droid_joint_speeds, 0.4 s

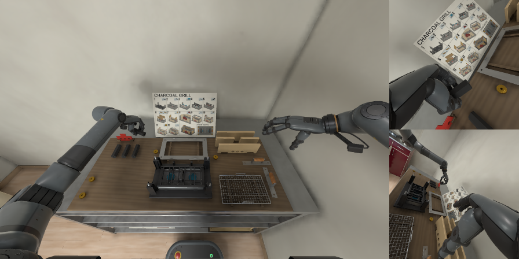R joints -17 80 23 117 124 -60 -49, 469 -334 303, 15 26 -95, 48 82 30, 96, tips 17 -13 122, 29 106 123, 6 107 125, -18 107 121. L joints 28 47 -20 84 58 -61 -10, 663 333 144, 0 1 -100, -90 44 0, 25, tips 17 -27 123, 25 -68 124, 6 -68 124, -14 -42 57. Torso joints 776. Base. Head 0 45. Camera 132 0 693, 71 0 -71, 0 -100 0

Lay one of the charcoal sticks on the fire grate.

[0.01, 0.00, -0.01, 0.00, 0.00, 0.00, 0.00, 0.00, 0.000, 0.000, 0.000, 0.000, 0.000, 0.000, 0.000, 0.000, 0.000, 0.000, 0.000, 0.000, -0.34, 0.24, 0.09, 0.78, 0.38, -0.19, -0.28, 0.90, 0.000, 0.000, 0.000, 0.000, 0.000, 0.000, 0.000, 0.000, 0.000, 0.000, 0.000, 0.000, 0.002, 0.000, 0.000, 0.000, 0.00, 0.00]
